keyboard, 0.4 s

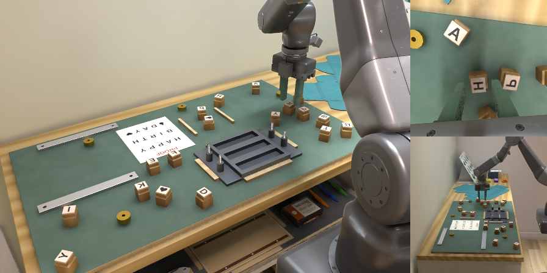R 225 467 953, 0 100 0, 68 0 -74, 36. Base. Camera 528, -2 52 85, 100 3 0

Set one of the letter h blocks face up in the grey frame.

> f19 x36
